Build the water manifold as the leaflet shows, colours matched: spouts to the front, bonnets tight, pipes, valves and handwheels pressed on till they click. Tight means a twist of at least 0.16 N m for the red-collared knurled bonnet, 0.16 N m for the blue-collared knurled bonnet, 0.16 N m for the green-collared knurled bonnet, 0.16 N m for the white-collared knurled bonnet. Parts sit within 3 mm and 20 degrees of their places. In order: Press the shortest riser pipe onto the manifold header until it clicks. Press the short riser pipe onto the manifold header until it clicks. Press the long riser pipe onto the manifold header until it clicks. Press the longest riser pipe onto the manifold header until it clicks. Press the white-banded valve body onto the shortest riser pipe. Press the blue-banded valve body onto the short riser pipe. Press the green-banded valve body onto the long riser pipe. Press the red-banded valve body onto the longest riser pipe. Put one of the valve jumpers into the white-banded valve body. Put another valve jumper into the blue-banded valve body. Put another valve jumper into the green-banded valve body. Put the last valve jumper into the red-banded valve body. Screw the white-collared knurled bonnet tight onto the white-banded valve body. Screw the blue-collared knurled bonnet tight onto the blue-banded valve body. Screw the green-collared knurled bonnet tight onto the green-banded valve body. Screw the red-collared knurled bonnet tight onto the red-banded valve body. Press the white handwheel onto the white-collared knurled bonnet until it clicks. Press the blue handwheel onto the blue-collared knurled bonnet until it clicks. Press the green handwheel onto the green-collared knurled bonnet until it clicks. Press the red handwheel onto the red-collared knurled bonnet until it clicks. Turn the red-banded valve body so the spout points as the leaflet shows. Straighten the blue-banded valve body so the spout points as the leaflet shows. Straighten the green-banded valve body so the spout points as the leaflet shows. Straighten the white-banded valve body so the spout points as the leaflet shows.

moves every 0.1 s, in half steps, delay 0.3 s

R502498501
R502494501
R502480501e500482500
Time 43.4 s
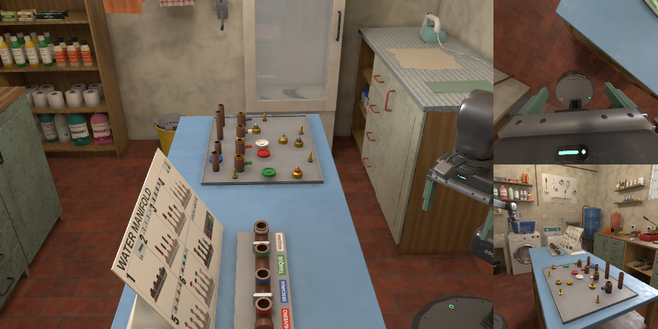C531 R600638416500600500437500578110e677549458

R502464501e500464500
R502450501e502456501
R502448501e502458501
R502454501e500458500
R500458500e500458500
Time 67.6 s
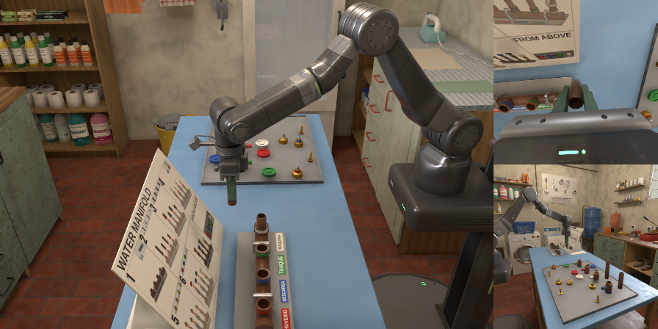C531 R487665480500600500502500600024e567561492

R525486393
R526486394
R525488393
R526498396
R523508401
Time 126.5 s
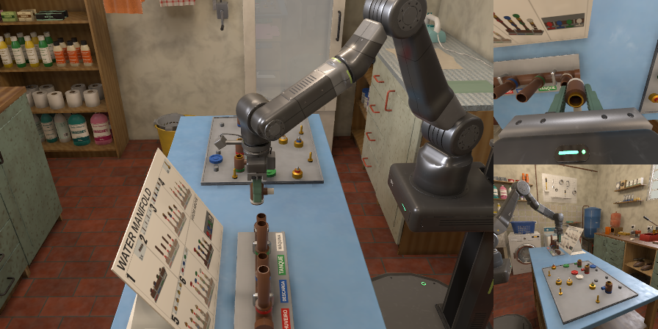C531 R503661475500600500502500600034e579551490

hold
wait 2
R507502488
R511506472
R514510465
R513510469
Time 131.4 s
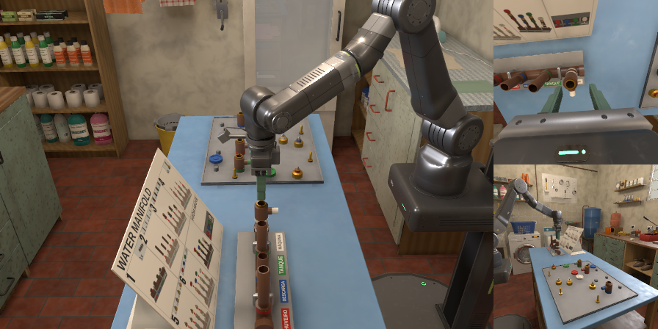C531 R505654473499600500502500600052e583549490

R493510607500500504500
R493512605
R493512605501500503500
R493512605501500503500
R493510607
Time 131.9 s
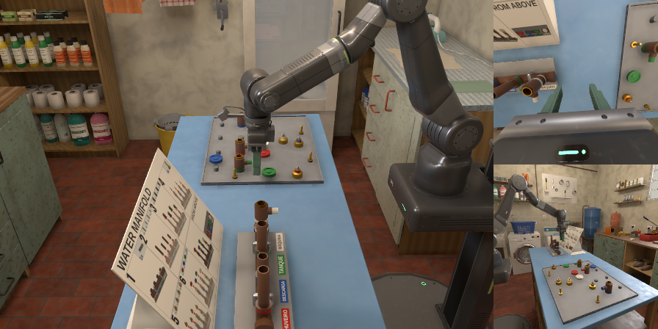C531 R503654498497600500502500600052e583546502

R493510605501500503500
R491512605500500504500
R493512605
R493512605501500503500
R493510605503500503500
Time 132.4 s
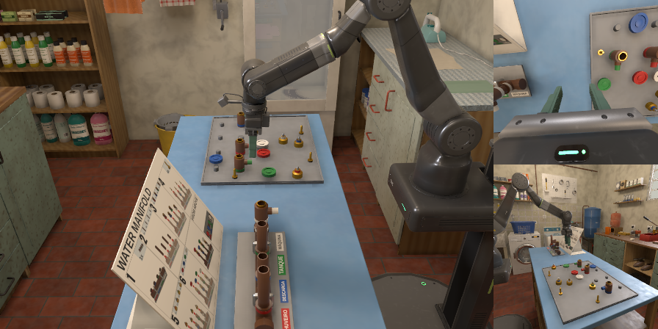C531 R501658529495600499502501600052e580547514

R491510605502500505500
R494512604
R494510604501502503500
R491510605501502503500
R491510605501500503500
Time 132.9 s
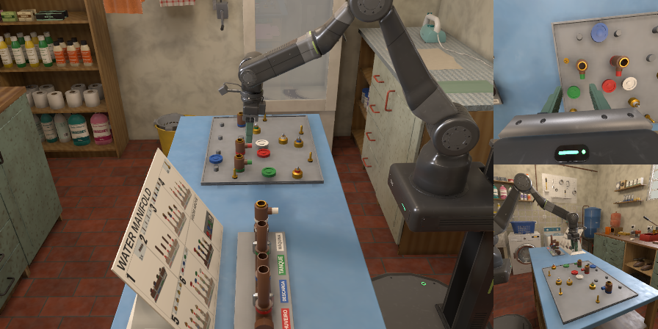C531 R498661558491600500501500600052e575551527

R494512604500500504500
R494512604
R492510603501500503500
R492510603503500503500
R492510603
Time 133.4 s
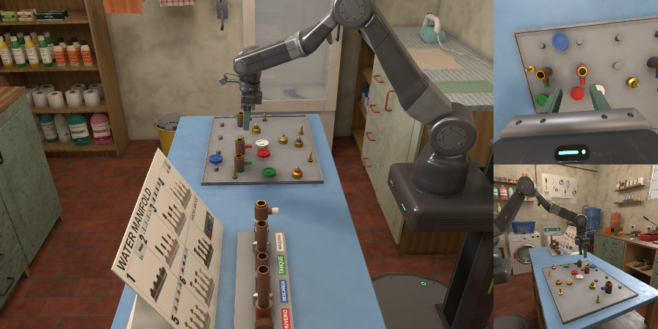C531 R496665586489599499502501600052e570558542

R492510603500500504500
R492512603
R494510604500502504500
R492512603
R493516601501500503500
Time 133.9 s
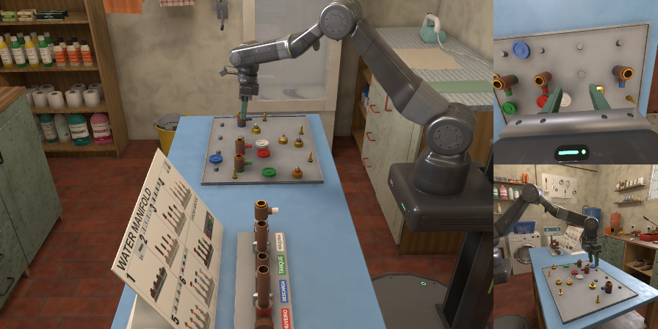C531 R493668615486599500502501600052e566570558

R493522595501500503500
R496520568503500503500
R500516537
R499506513501500503500
R501502503
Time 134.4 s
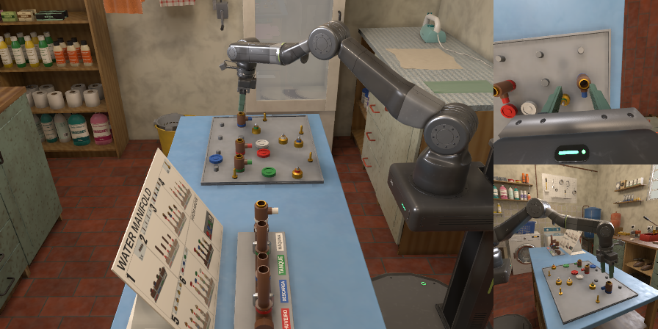C531 R491673642484599500502501600052e562590574

hold
hold
hold
hold
R502496496
R502496494
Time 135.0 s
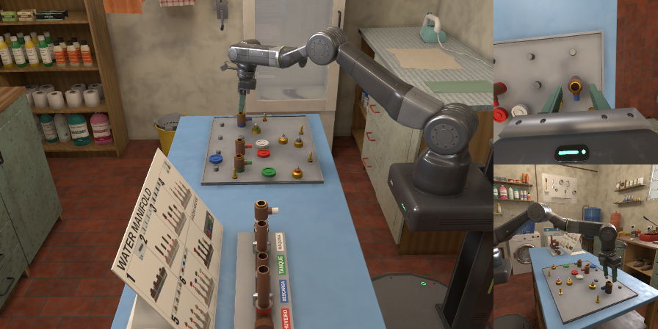C531 R491675645483599500502500600052e561595577

hold
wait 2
R502518496
R502540496
R503558497
R503560499
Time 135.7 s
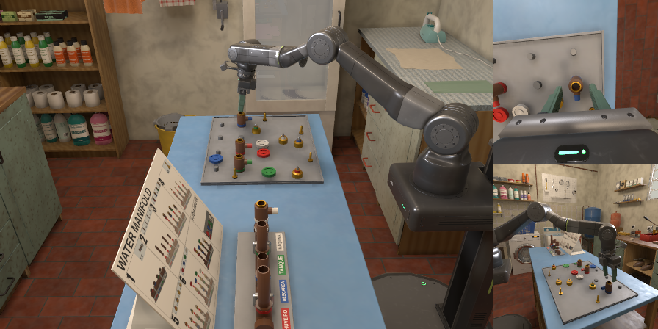C531 R491675645483599500502500600052e561594577

R503546499
R501526498
R503510497
hold
hold
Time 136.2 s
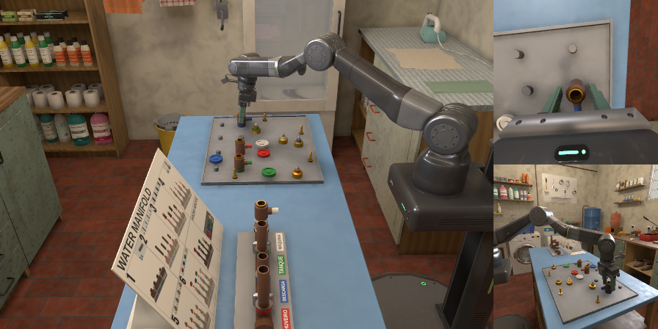C531 R491688645483599500502500600052e559600579

R501496498500500500460
R501498498500500500460
R501498498500500500460
hold
R503496499500500500465
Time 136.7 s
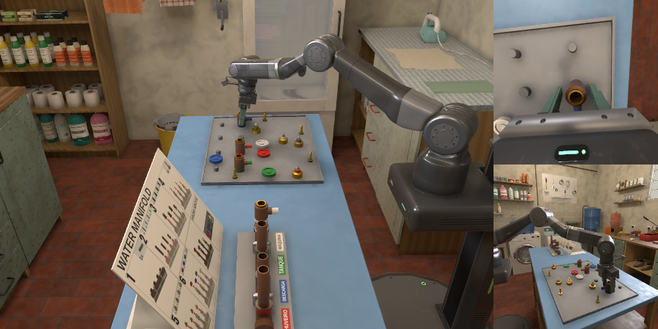C531 R491690645483599500502500600052e559600579

hold
hold
R502498496
hold
hold
hold
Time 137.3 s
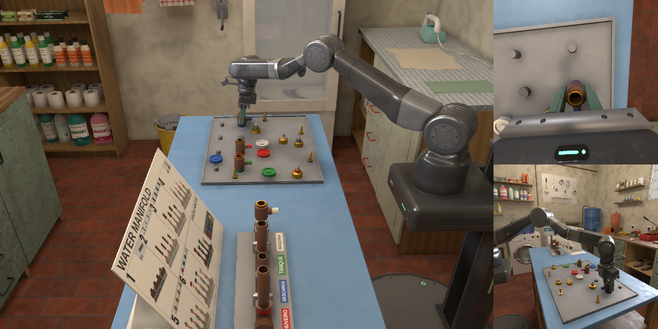C531 R491690645483599500502500600034e559601579

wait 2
R503474499
R503450497
R502436484
R503440467
R505450435
R508464408
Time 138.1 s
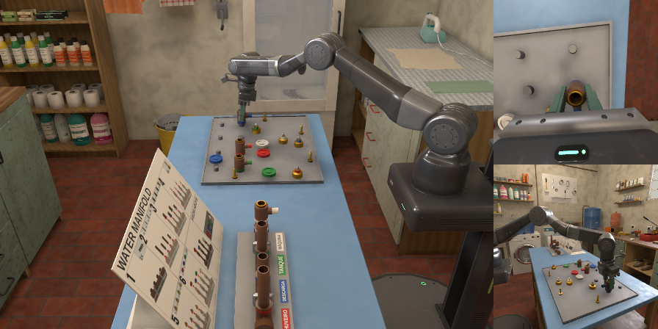C531 R491687645483599500502500600034e560598578

R507474395
R507480393
R507482393
R507482393
R508482391
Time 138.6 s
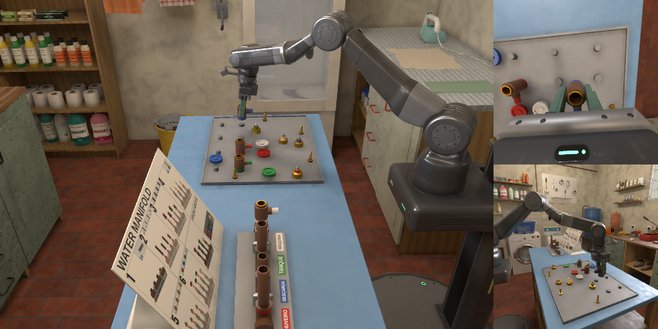C531 R492674626483599500502500600034e563579566

R507482393
R507482393
R507482393
R507480393
R507482393
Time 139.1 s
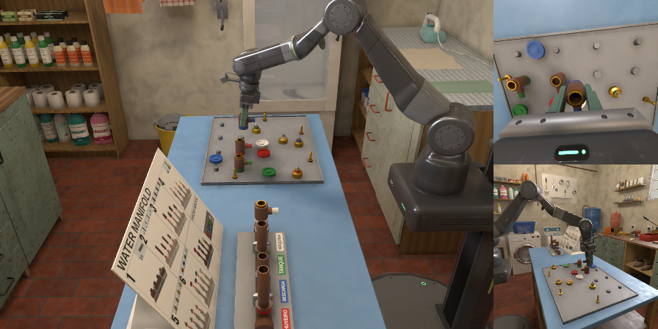C531 R493670598483599500502500600034e567564550

R507482393
R507482393
R509482394
R509482394
R507482393
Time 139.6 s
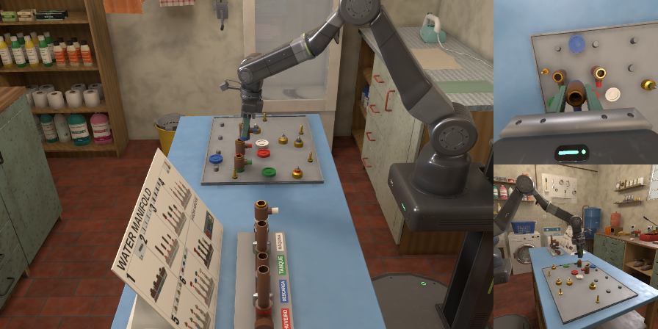C531 R495665569483599500502500600034e573554534

R507482395
R507484395
R507482395
R507482393
R509482394
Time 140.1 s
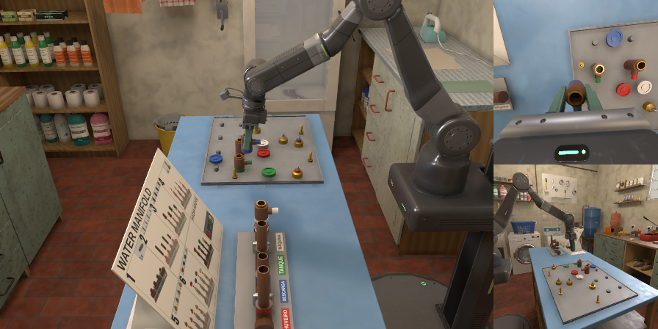C531 R496661540483599501502500600034e578548520

R509482395
R507484395
R507484395
R507482395500498500500
R509482395
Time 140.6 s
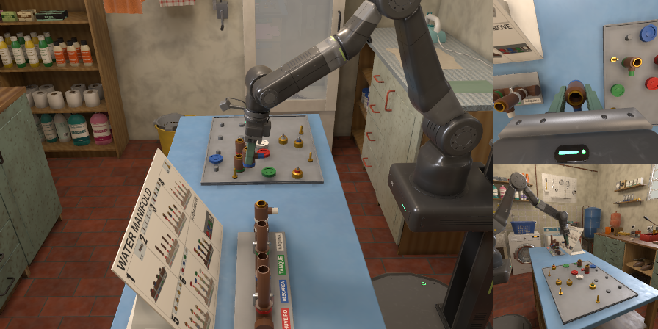C531 R498657511483599501502500600034e583545507

R509484395
R507486395
R507488395
R509490395
R509492395
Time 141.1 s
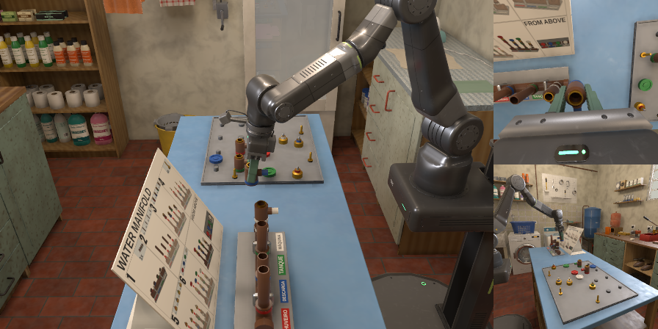C531 R499652483483599501502499600034e587545495

R507494395
R509498395
R508506397
R507514405
R505518435
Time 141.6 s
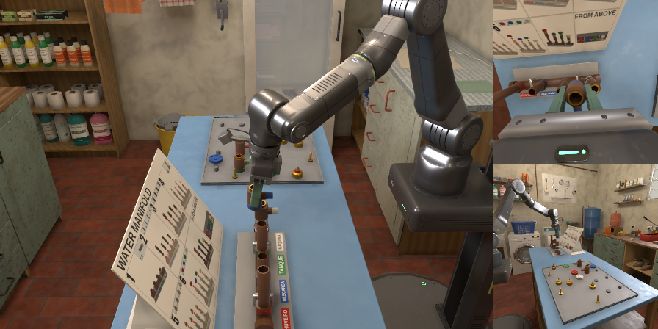C531 R501650454483599501502499600034e587549483

R505518467
R504510491
hold
hold
hold
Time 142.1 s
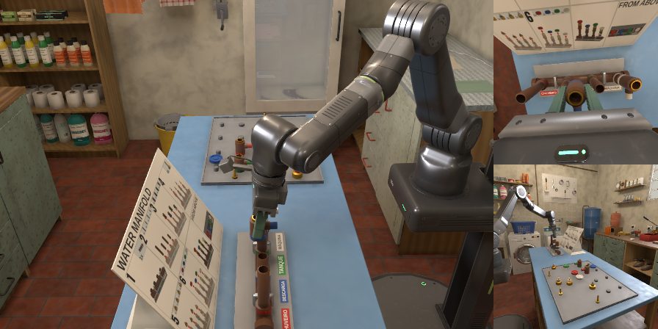C531 R502654433483599501501499600034e585555471

hold
R501498503
R502498505
hold
R502498505
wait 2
R505502487
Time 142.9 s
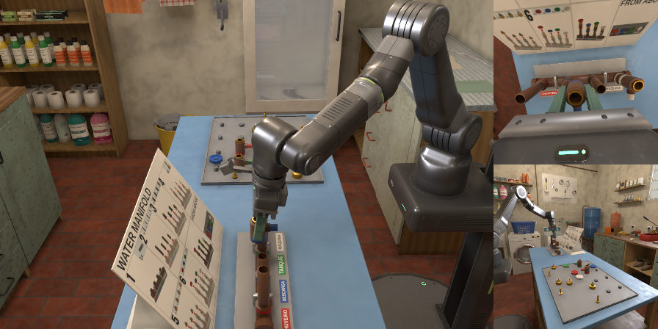C531 R502655433483599500501500600034e585555471

R511506472
R514510465
R513510469
R507514483
R504518495
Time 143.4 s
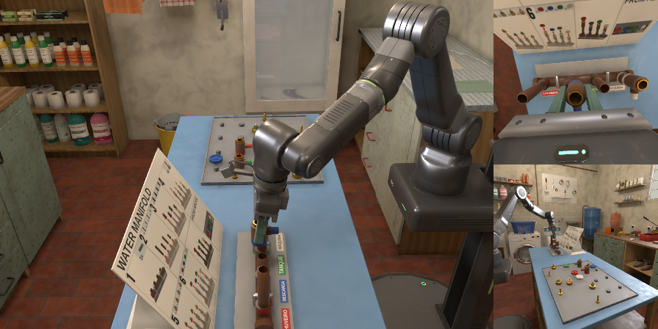C531 R503656430483599501502500600034e585556470

R502522501
R502524501
R501524503
R501520503
R503510503
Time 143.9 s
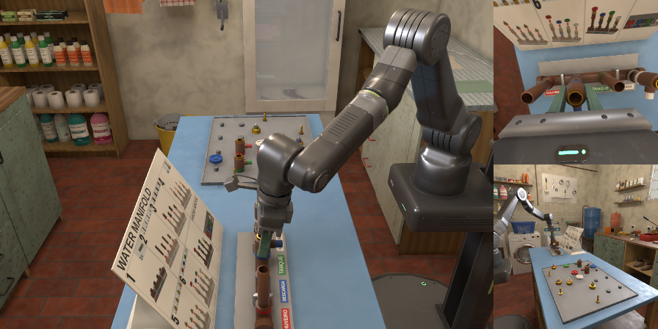C531 R504661425483599501501500600034e584559466

hold
R501504503
hold
hold
R501510503
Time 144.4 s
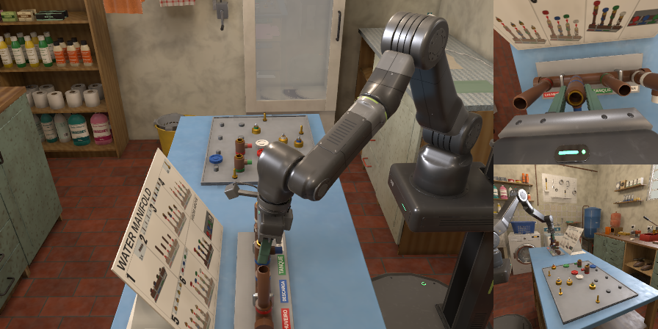C531 R504665425483599500501500600034e583560465

R501516503
R499522502
R499528502
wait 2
R499524502
R499522502
